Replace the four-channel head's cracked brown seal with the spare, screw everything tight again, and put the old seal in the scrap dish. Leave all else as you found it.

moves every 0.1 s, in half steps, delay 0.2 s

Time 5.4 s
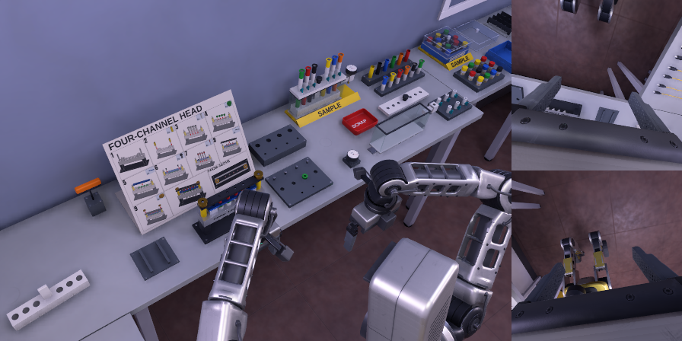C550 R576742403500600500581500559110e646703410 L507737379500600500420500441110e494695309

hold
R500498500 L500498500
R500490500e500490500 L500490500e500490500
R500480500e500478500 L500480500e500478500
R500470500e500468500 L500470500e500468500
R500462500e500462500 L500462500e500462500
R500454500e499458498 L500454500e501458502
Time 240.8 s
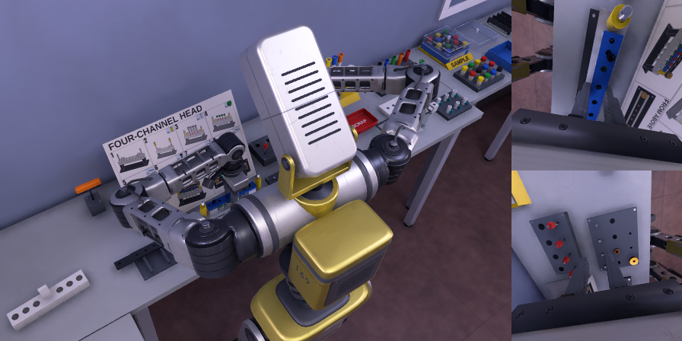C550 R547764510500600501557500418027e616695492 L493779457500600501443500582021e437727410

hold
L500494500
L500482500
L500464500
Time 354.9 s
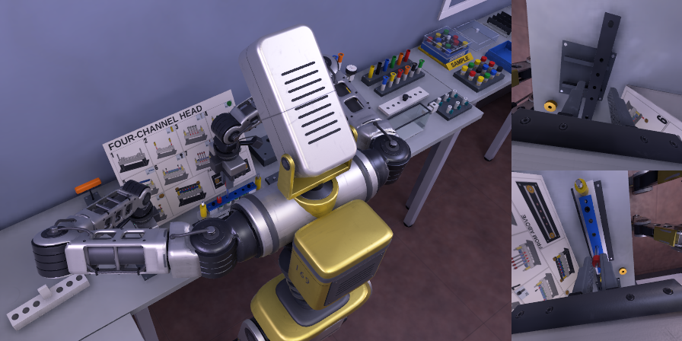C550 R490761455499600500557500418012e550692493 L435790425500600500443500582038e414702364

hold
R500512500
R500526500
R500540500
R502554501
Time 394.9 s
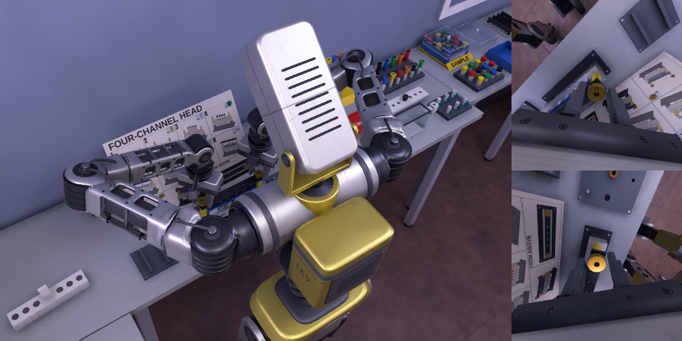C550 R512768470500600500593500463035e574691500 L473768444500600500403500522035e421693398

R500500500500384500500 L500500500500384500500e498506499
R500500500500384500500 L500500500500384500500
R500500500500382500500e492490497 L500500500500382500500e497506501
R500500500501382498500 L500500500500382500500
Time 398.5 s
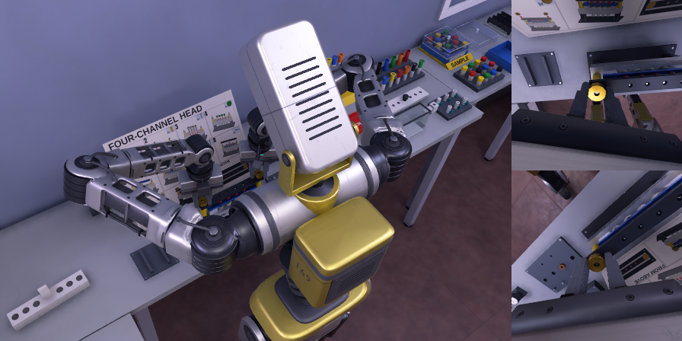C550 R512768470500600500400500509026e575696500 L473768443500600500600500506025e422689399

L499500502500524500500
R500500500500504500500
hold
hold
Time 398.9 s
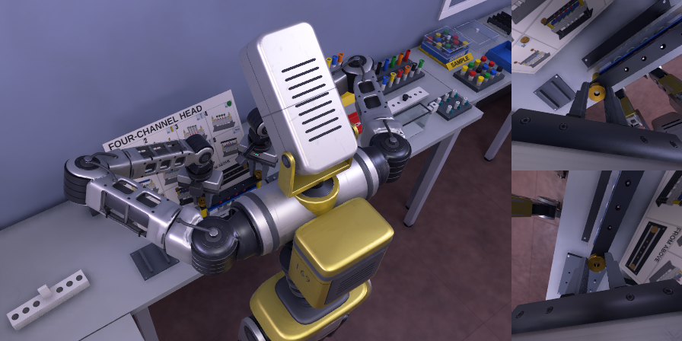C550 R512768470500600500408500538026e575696500 L473768443500600500597500475025e422689399

R500500500500500500510 L499500502500498500510
R500500500500500500508
hold
hold
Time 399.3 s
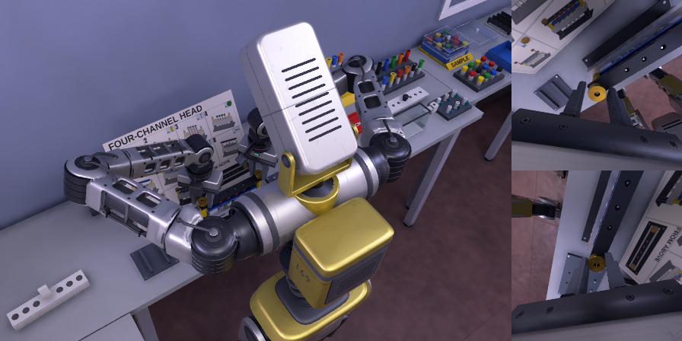C550 R512768470500600500408500539037e575696500 L473768444500600500597500476035e422689399

R499500502500490500500 L501502498500492500500
R499500502500450500500 L501502498500452500500
R500500500500406500500 L500500500502406501500e500500500
R500500500500386500500 L500498500502386501500
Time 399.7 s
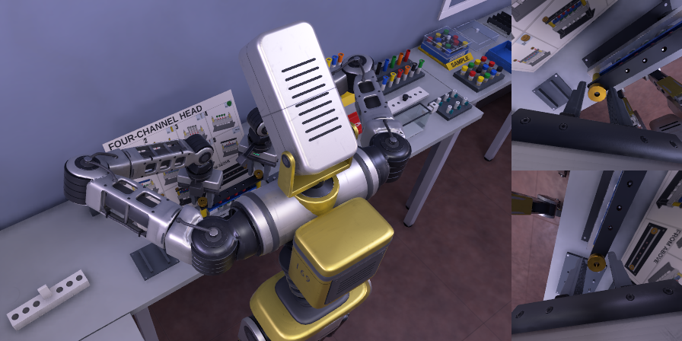C550 R512768470500600500405500531036e575696500 L473768443500600500599500483035e422689399

R500500500500384500500 L500500500500384500500
R500500500500384500500e497490501 L500500500500382500500e500502500
R500500500500382500500 L500500500500382500500
R501500498500382500500 L500500500500384500500
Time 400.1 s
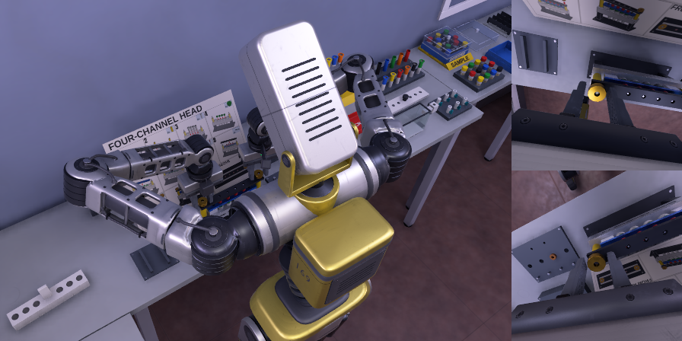C550 R512768470500600500420500440034e575694500 L473768444500600500570500571035e422690399

R500500500500382500500e500494500 L500502500500382500500
R500500500500382500500 L500500500500382500500e500502500
R500500500500382500500 L500500500500382500500
R500500500499384502500 L500500500500382500500
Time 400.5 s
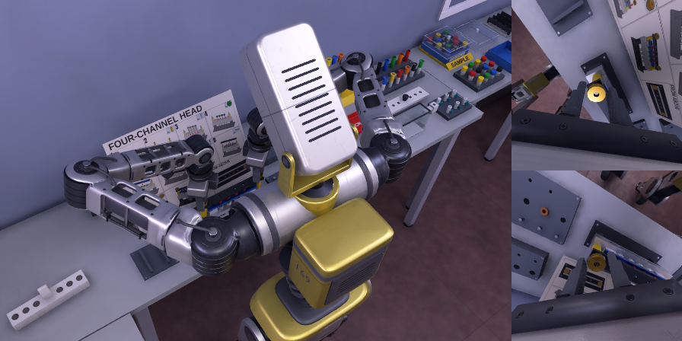C550 R512768470500600500497500400034e574692500 L473768443500600500488500599035e421692398

R500502500500384500500 L500502500500384500500
R500500500500382500500e498492499 L500500500500384500500e498504499
R500500500500382500500 L500500500500382500500
R500500500500382500500 L500498500500382500500
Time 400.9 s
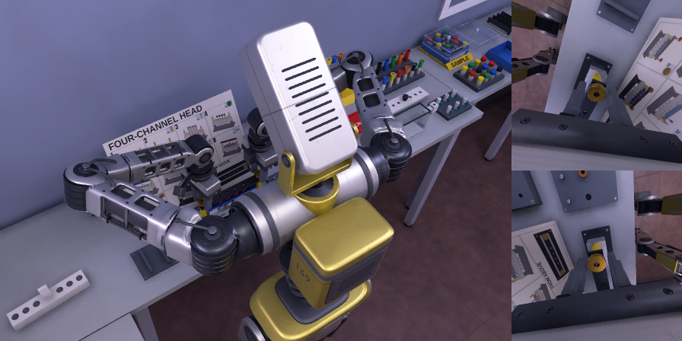C550 R512768470500600500568500426034e574692500 L473768444500600500422500563035e421693398

R500500500500382500500 L500500500500382500500e500506500
R500500500500384500500 L500500500500382500500
R500500500500384500500 L500500500500384500500
R500502500500382500500 L500500500500384500500e498506499
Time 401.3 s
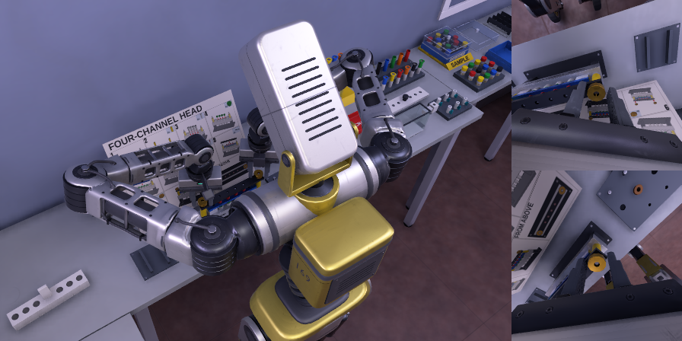C550 R512768470500600500600500507034e574691500 L473768444500600500402500478035e421695397

R500500500500382500500e498492499 L500500500500382500500
R500498500500382500500 L500500500500382500500
R500498500500382500500 L500500500500382500500
R500500500500384500500 L500502500500382500500e502506501
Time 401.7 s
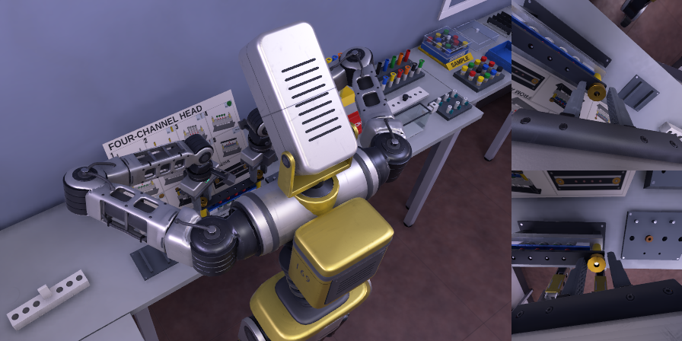C550 R512768470500600500548500588034e574689500 L473768444500600500466500406035e421697397

R500500500500392500465 L500500500502392501465
R500500500500432500500 L500500500502432501500
R500502500500476500500 L500500500500476500500
hold
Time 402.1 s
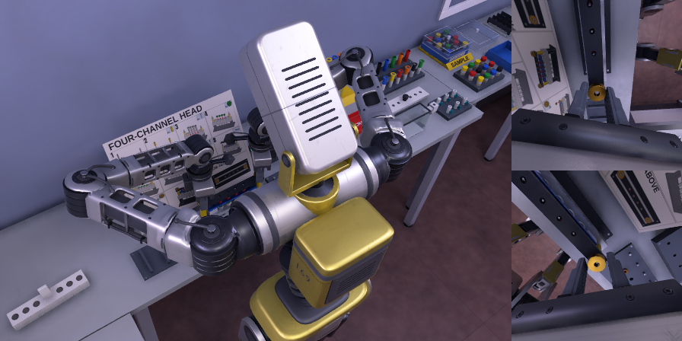C550 R512768470500600500477500597026e573689500 L473768444500600500538500407027e421698396

R500502500500508500500 L500500500500508500500
R500502500500550500500e498496499 L500500500500550500500
R500502500500594500500 L500500500500594500500
R500502500501614498500 L500500500500614500500e502490504
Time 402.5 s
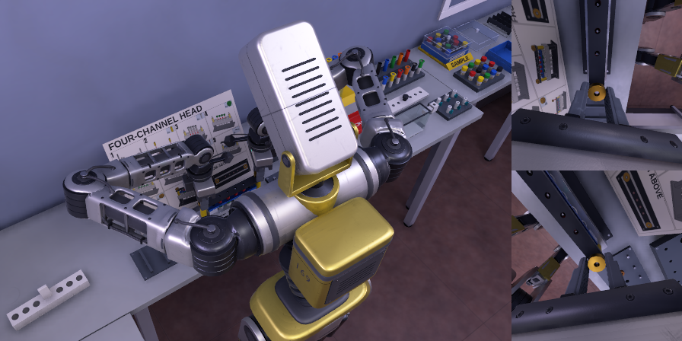C550 R512768470500600500482500598026e574689500 L473768444500600500533500405027e421698397

R500502500500620500500 L500500500500618500500
R500502500500620500500 L500500500500618500500
R500502500500618500500 L500500500500618500500e502490504
R500502500500618500500 L500500500500618500500
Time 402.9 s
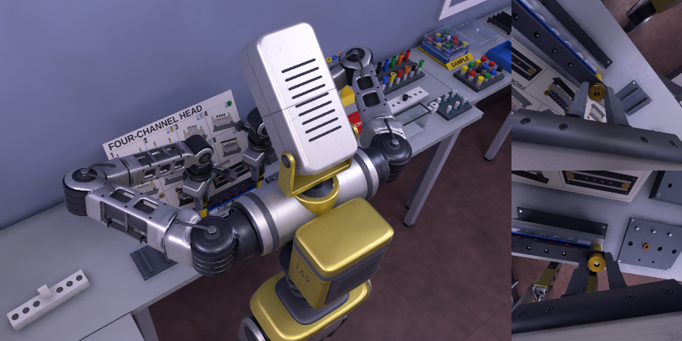C550 R512768470500600500571500571026e574690500 L473768444500600500441500419027e421696397

R500502500500618500500e500502500 L500500500499618502500
R500502500500618500500 L500500500499616502500
R500502500500616500500 L500500500500616500500e502488504
R500502500500616500500 L498500499500618500500
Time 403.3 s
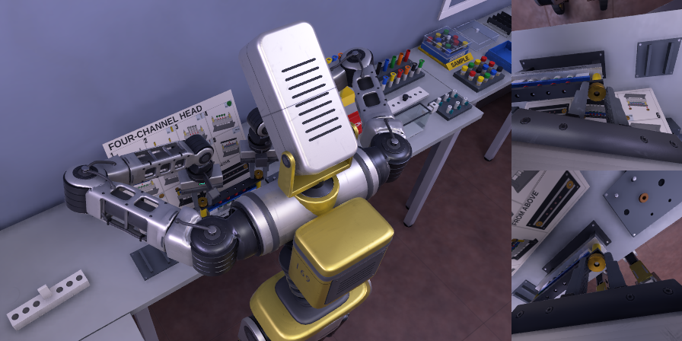C550 R512768470500600500599500489026e574691500 L473768444500600500400500495026e421695398

R500502500500618500500 L498500499500618500500
R500502500500618500500e500502500 L498500499500618500500
R500502500500618500500 L498500499499618502500
R500502500500618500500 L498500499499618502500
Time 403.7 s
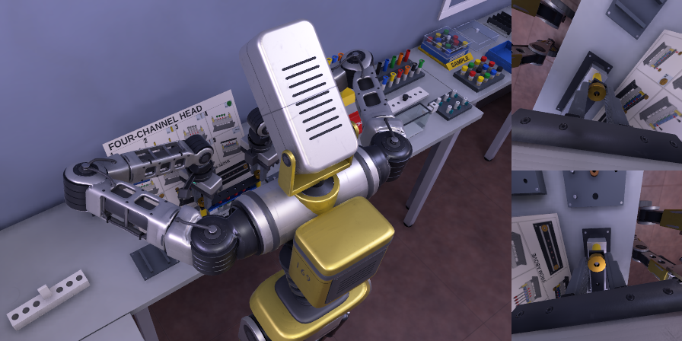C550 R512768470500600500563500423026e574692500 L473768444500600500426500567026e421693398

R500502500500618500500 L498500499500618500500e502490501
R500502500500618500500e500504500 L498500499500616500500
R500502500500618500500 L498500499500616500500
R500502500500618500500 L497500501500618500500
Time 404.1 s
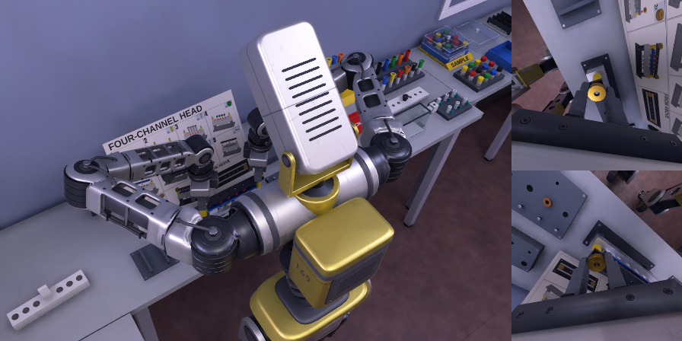C550 R512768470500600500479500402026e575693500 L473769444500600500506500600026e421692398

R500502500500618500500 L497500501500618500500
R500502500500618500500e502508501 L497500501500618500500
R500502500500616500500 L499500502500618500500
R500502500500616500500 L499500502500618500500e500492500
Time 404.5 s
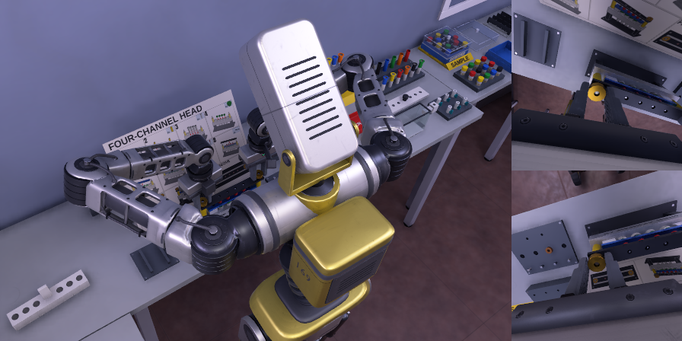C550 R512769470500600500406500465026e575695500 L473769443500600500587500549026e422690399

R500502500500610500500e502504501 L499500502500610500500
R500502500500568500500 L499500502500568500500
R500502500500524500510 L499500502500524500510
R500502500500504500508 L499500502500504500509
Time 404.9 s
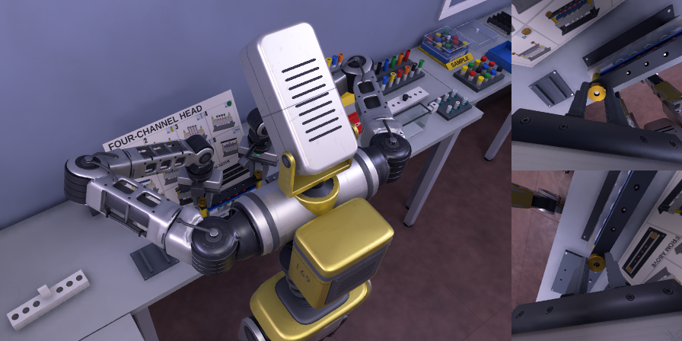C550 R512769470500600500406500534026e575696500 L473769443500600500598500480026e422689399

R499500502
hold
R500498500500492500500 L501500498500490500500
R500500500500450500500 L501500498500450500500
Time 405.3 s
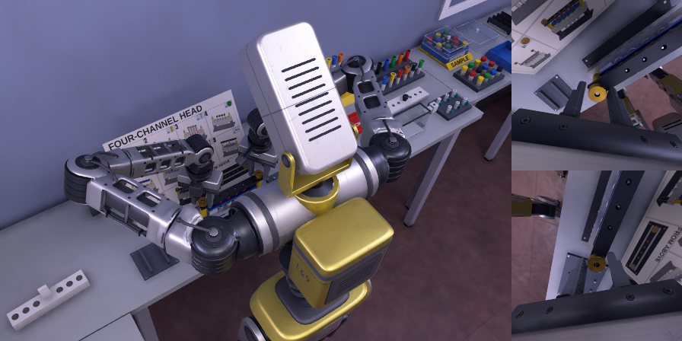C550 R512769470500600500408500538034e575696500 L473769444500600500597500475035e422689399

R500500500500406500500 L500500500500406500500
R500500500500386500500 L500500500502386501500e500502500
R500500500500384500500 L500500500502384501500
R500500500500384500500e496488499 L500500500500384500500
